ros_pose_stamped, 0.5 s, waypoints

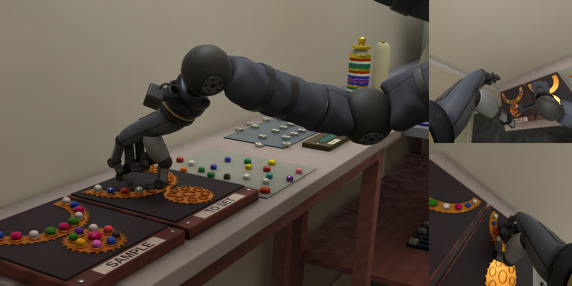R 667 -69 28, 0 0 -100, 98 -22 0, 11, tips 18 28 106, 18 65 107, 6 43 69, -10 42 60, -22 40 54. L 611 11 365, 0 0 -100, -100 0 0, 96, tips 15 12 123, 21 -106 124, 4 -106 125, -13 -107 122, -28 -104 102. Camera 264 829 360, 29 -92 -25, -95 -31 4
right_pose: {position: {x: 0.6673, y: -0.0692, z: 0.0275}, orientation: {x: -0.780, y: -0.626, z: -0.001, w: 0.001}}
right_gripper: {position: 0.0112}
right_thumb: {thumb_x: 0.0176, thumb_y: 0.0279, thumb_z: 0.1065}
right_index: {index_x: 0.0175, index_y: 0.0648, index_z: 0.1075}
right_middle: {middle_x: 0.0063, middle_y: 0.0433, middle_z: 0.0685}
right_ring: {ring_x: -0.0100, ring_y: 0.0417, ring_z: 0.0601}
right_little: {little_x: -0.0220, little_y: 0.0404, little_z: 0.0544}
left_pose: {position: {x: 0.6109, y: 0.0109, z: 0.3655}, orientation: {x: 0.707, y: -0.707, z: 0.000, w: 0.000}}
left_gripper: {position: 0.0960}
left_thumb: {thumb_x: 0.0151, thumb_y: 0.0120, thumb_z: 0.1231}
left_index: {index_x: 0.0211, index_y: -0.1057, index_z: 0.1242}
left_middle: {middle_x: 0.0040, middle_y: -0.1062, middle_z: 0.1253}
left_ring: {ring_x: -0.0125, ring_y: -0.1069, ring_z: 0.1215}
left_little: {little_x: -0.0281, little_y: -0.1044, little_z: 0.1022}

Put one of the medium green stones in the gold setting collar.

right_pose: {position: {x: 0.6140, y: -0.2481, z: 0.0485}, orientation: {x: -0.790, y: -0.613, z: 0.000, w: 0.001}}
right_gripper: {position: 0.0107}
right_thumb: {thumb_x: 0.0176, thumb_y: 0.0288, thumb_z: 0.1063}
right_index: {index_x: 0.0174, index_y: 0.0654, index_z: 0.1075}
right_middle: {middle_x: 0.0063, middle_y: 0.0439, middle_z: 0.0737}
right_ring: {ring_x: -0.0103, ring_y: 0.0404, ring_z: 0.0649}
right_little: {little_x: -0.0214, little_y: 0.0397, little_z: 0.0590}
left_pose: {position: {x: 0.6109, y: 0.0107, z: 0.3654}, orientation: {x: 0.707, y: -0.707, z: 0.000, w: 0.000}}
